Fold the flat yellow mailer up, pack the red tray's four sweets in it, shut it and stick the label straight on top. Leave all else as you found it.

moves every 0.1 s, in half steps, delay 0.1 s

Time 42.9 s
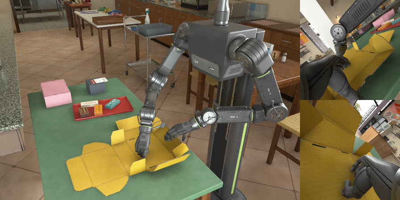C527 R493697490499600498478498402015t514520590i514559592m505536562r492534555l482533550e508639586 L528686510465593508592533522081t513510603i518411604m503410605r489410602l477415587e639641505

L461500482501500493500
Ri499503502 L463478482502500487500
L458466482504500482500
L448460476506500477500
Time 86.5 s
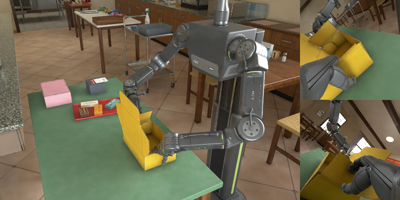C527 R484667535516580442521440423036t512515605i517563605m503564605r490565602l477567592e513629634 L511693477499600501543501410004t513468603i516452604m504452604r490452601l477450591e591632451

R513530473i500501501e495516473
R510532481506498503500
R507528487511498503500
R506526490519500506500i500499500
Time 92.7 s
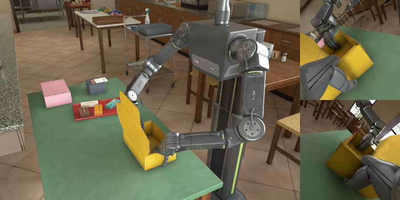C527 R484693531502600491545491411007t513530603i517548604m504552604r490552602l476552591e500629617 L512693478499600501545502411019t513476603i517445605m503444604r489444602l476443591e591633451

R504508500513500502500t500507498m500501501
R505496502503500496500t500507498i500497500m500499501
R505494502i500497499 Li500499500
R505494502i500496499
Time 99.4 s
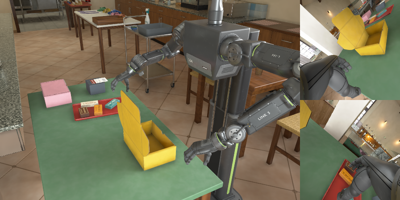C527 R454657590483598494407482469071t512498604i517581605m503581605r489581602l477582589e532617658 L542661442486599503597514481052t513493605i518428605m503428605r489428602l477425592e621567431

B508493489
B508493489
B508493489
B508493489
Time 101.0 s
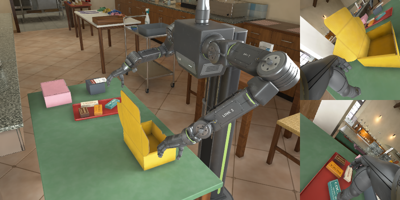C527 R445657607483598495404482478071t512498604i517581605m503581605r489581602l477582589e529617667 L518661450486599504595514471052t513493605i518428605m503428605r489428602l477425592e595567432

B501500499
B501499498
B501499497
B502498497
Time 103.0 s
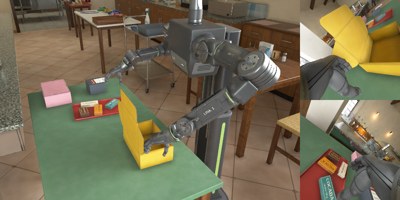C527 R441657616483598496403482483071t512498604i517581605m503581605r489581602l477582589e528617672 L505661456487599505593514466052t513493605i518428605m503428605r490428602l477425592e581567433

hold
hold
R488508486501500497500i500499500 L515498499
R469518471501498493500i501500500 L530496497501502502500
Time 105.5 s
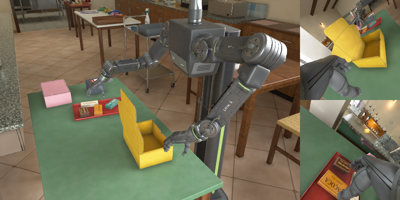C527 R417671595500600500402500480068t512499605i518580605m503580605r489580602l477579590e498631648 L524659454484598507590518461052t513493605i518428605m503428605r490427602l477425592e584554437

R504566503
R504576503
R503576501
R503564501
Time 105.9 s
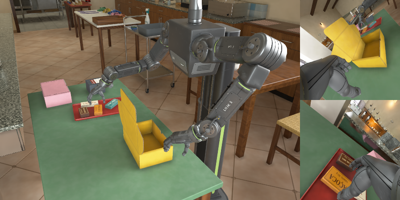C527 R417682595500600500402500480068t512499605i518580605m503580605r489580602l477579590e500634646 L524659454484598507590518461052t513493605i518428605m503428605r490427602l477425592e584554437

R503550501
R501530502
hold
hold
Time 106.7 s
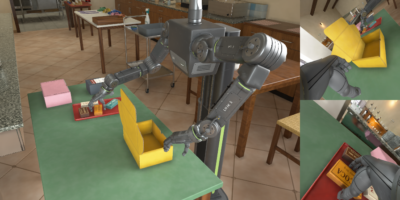C527 R417692595500600500402500480064t512500605i517578605m503577605r489578602l477573592e501636643 L524659454484598507590518461052t513493605i518428605m503428605r490427602l477425592e584554437

Rt500504500i500495500m500495500r500495500l500496500
Rt500504500i500495500m500495500r500495500l500496500
Rt500504500i500495500m500495500r500495500l500495500
Rt500504500i500495500m500495500r500495500
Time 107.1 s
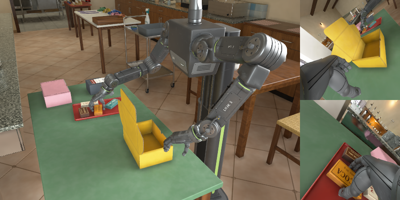C527 R417692595500600500402500480053t512505605i517571605m503571605r489572602l477566592e501636643 L524659454484598507590518461052t513493605i518428605m503428605r490427602l477425592e584554437

Rt500504500i500495500m500495500r500495500l500496500
Rt500504500i500495500m500495500r500495500l500495500
Rt500499500i500495500m500495500r500495500l501500500
Rt500503500i500499500m500500499r500495500
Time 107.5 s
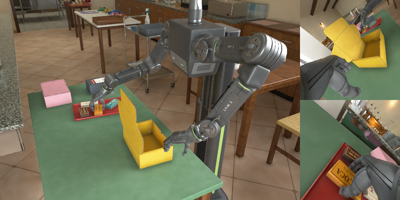C527 R417692595500600500402500480045t513508605i517566605m503566605r489566602l476562592e501636643 L524659454484598507590518461052t513493605i518428605m503428605r490427602l477425592e584554437

Rt500509500i500498500l500502500
Rt501515499i500497500m500500499r500499500l499500500
Rt500515499i500496499m500498500
Ri500494499m500496500
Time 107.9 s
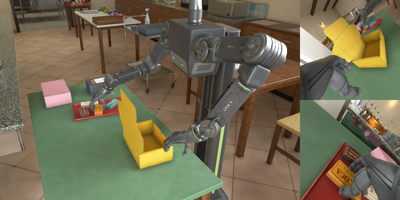C527 R417692595500600500402500480044t513508605i517565606m503566604r489564602l477563592e501636643 L524659454484598507590518461052t513493605i518428605m503428605r490427602l477425592e584554437

Ri500492499l501499500
hold
Rr500497499
Ri500493499
hold
R503486501
R503462501
R514430497500496500500
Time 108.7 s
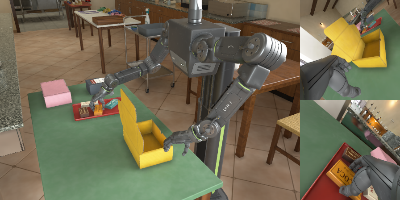C527 R417691595500600500402500480043t513509605i517565605m503565605r489564602l477562592e501636643 L524659454484598507590518461052t513493605i518428605m503428605r490427602l477425592e584554437

R534404486500490500500
R561398474500482500500t498513498r501498500
R591410458500474500500
R613434448500466500500
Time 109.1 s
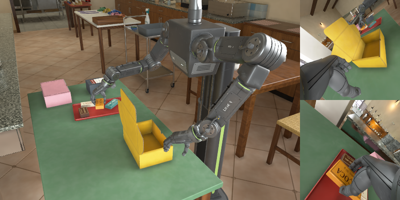C527 R422677593499600500403500476043t513509605i517565605m503565605r489564602l477562592e502633648 L524659454484598507590517461052t513493605i518428605m503428605r490427602l477425592e584554437

R627456440499460498500
R632472438499454498500
R634482437499452498500
R634488437499450498500
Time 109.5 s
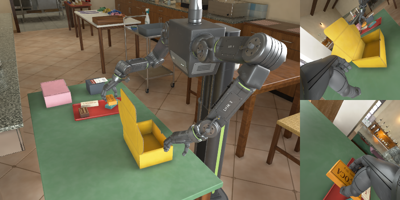C527 R442668583499600500411499455043t512509604i518565605m503565605r490565602l477562592e507631655 L524659454484598507590518461052t513493605i518428605m503428605r490427602l477425592e584554437

R634490432499450498500
R625492421499450498500t501513499
R610494404499454498500
R591498387499458498500
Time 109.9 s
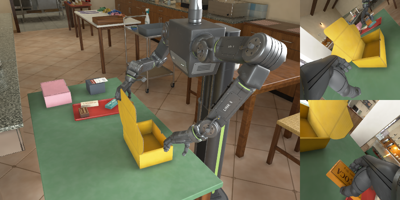C527 R464666571499600500428500431043t512509604i518565605m503565605r490565602l477562592e511631656 L524659454484598507590517461052t513493605i518428605m503428605r490427602l477425592e584554437

R572500372499462498500
R558502364499466498500
R552500361500468500500
R552500361500468500500
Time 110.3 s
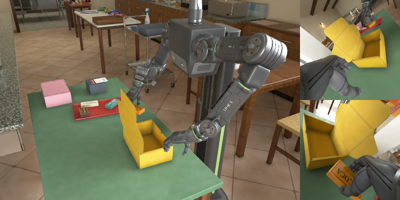C527 R478667551500600501445500416043t513509604i518565605m503565605r490564602l477562592e509641641 L524659454484598507590517461052t513493605i518428605m503428605r490427602l477425592e584554437

R552500361497468499500
R550500361497468499500
R550500361497468499500e453496380
R550500361498468501500e423472383
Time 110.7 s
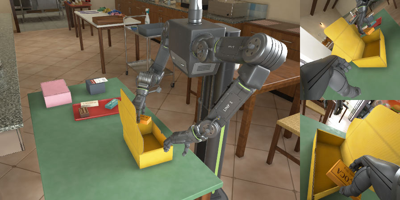C527 R487667526500600501462501407043t513509604i518565605m503565605r490564602l477562592e506646618 L524659454484598507590517461052t513493605i518428605m503428605r490427602l477425592e584554437

R550502361498468501500e402450382
R544502376498472501500e418446390 L500498504
R536502399499478498500e453458405
R526498431499486498500
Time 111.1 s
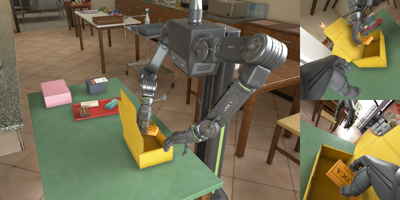C527 R495668502499600501480501402043t513509604i518565605m503565605r490564602l477562592e492640598 L524659454484598507590517461052t513493605i518428605m503428605r490427602l477425592e584554437

R515498465497492499500
hold
hold
hold
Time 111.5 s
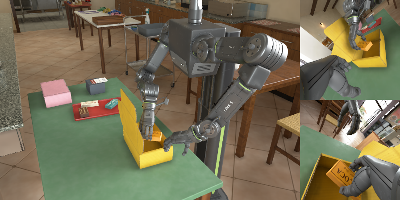C527 R499668493500600500487500401043t513509604i518565605m503565605r490564602l477562592e490637590 L524659454484598507590518461052t513493605i518428605m503428605r490427602l477425592e584554437

hold
R501514502
R501532502
R501558502
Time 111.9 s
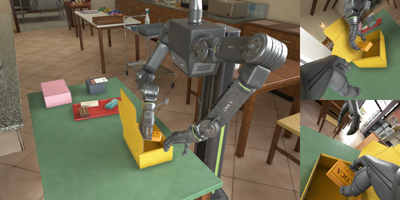C527 R498668493500600500487500401043t513509604i518565605m503565605r490564602l477562592e490637590 L524659454484598507590518461052t513493605i518428605m503428605r490427602l477425592e584554437

R501578502
R502590504
R502590504
R502572504
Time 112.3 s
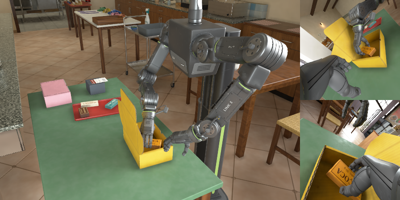C527 R498681493500600500487500401043t513509604i518565605m503565605r490564602l477562592e493639591 L524659455484598507590518461052t513493605i518428605m503428605r490427602l477425592e584554437

R502550504t500510499i500495499r500498500
R501526502t500503500i500498500m500499500r500499500
Rt500499500i500501500m500501500r500501500l500501500
R501502502t500499500i500501500m500502500r500502500l500502500
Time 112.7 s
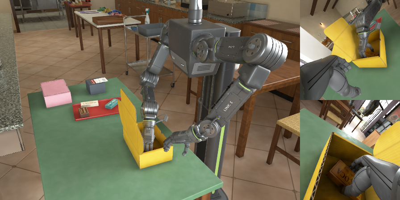C527 R498691493500600500487500401044t513509604i518565605m503565605r490565602l477562592e496641591 L524659454484598507590518461052t513493605i518428605m503428605r490427602l477425592e584554437

Rt500498500i500502500m500502500r500503500l500503500
Rt500498500i500503500m500503500r500503500l500503500
Rt500495500i500507500m500507500r500507500l500507500
Rt500497500i500507500r500508500l500510500
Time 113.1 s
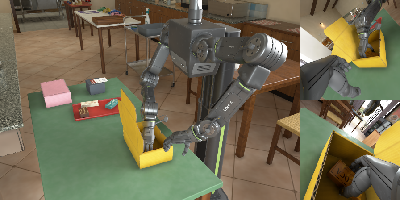C527 R498692493500600500487500401049t513506605i518568605m503568605r490568602l477565592e496641591 L524659454484598507590518461052t513493605i518428605m503428605r490427602l477425592e584554437

Rt500499500m500505500r500506500
hold
Rl500502499
hold
hold
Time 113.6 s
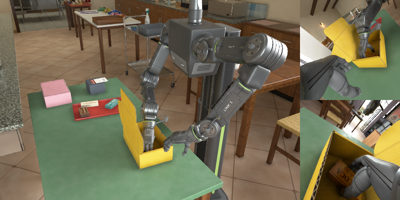C527 R498692493500600500487500401057t513504604i518574605m503574605r490574602l477574592e496641591 L524659454484598507590518461052t513493605i518428605m503428605r490427602l477425592e584554437

Rl500500501
hold
Rl500499500
Rl500501500
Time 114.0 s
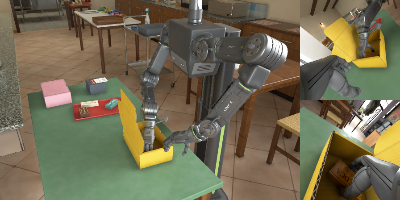C527 R498692493500600500487500401057t513504605i518574605m503574605r490575602l477575592e496641591 L524659454484598507590518461052t513493605i518428605m503428605r490427602l477425592e584554437

hold
hold
R501480502
R501460502
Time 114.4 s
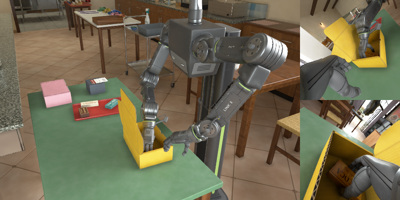C527 R498692493500600500487500401057t513504605i518574605m503574605r490575602l477575592e496641591 L524659454484598507590518461052t513493605i518428605m503428605r490427602l477425592e584554437

R501428502
R499406507500502500500e472484499
R497396529500504500500
R490400558500508500500m500501500r500501500l500501500
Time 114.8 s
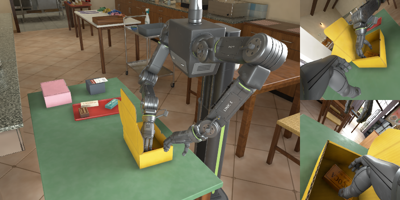C527 R498682493500600500486500401057t513504605i518574605m503574605r490575602l477576592e494640591 L524659454484598507590518461052t513493605i518428605m503428605r490427602l477425592e584554437

R478430594500514500500e452484576
R465462621502520499500t500499500i500501500l500502499e455484606
R454486638502522499500m500501500
R452494642502522499500m500501500r500501500
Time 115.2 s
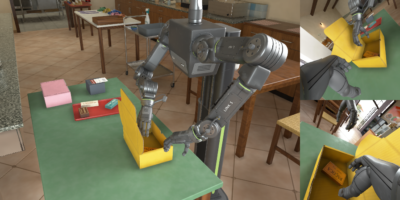C527 R495668506500600499479499402058t513504605i518574605m503575605r490575602l477576591e487637603 L524659454484598507590518461052t513493605i518428605m503428605r490427602l477425592e584554437

R451496645502522499500i500501500
R450496643500524500500t500499500i500501500m500501500r500501500l500499500
R451498645500524500500i500501500
R451498645503524501500t500499500i500501500m500501500r500501500
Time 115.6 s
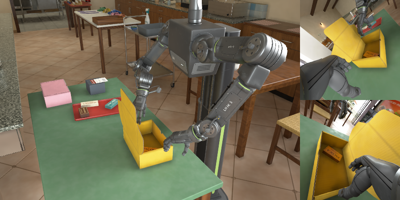C527 R486667531500600499466499406059t513503605i518576605m503575605r490576602l477577591e486634627 L524659455484598507590518461052t513493605i518428605m503428605r490427602l477425592e584554437

R451498645503522501500t500499500m500501500e520428637
R447498642502524499500t500498500i500502500m500502500r500502500l500501500e522414629
R432500630500526500500i500501500e520412612
R412500616500530500500t500498500i500502500l500501500
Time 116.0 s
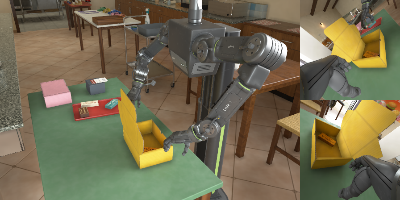C527 R477667555500600500453500412062t513502605i518577606m503577605r489577602l477577591e490623651 L524659455484598507590518461052t513493605i518428605m503428605r490427602l477425592e584554437

R389502589500532500500m500501500l500501500
R372502567500534500500m500501500r500502500l500502499
R363504549501536502500t500499500i500501500l500502499
R359504542501536502500t500498500i500501500m500502500l500502499
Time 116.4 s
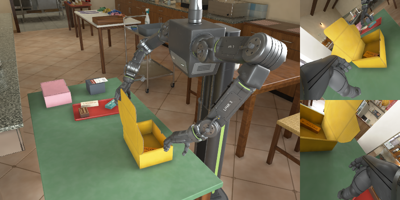C527 R459667572500600500438500422065t513500605i518578606m503578605r489578602l477579590e491611663 L524659455484598507590518461052t513493605i518428605m503428605r490427602l477425592e584554437

R358504540501536502500i500501500
R357504539501536502500i500502500m500502500r500501500l499504498
R357504539501536502500
R357506539501536502500t500499500m500501500r500502500l499504499
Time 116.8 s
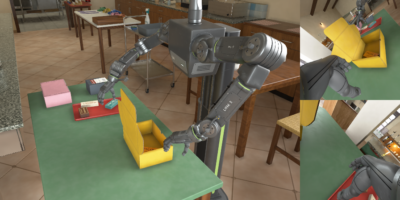C527 R434668579500600500422500437068t512498605i518580606m503580605r489580603l477579590e486611660 L524659455484598507590517461052t513493605i518428605m503428605r490427602l477425592e584554437

R356506537500534500500
R362508536501532502500t500499500i500501500m500501500e452506442
R382508530501526502500
R410506523501520502500
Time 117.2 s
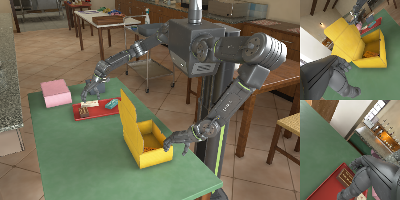C527 R409670586501600500411501455071t512497604i518581606m503581605r489582603l476582589e479613651 L524659455484598507590517461052t513493605i518428605m503428605r490427602l477425592e584554437

R449504514
R478502505
hold
R500500500
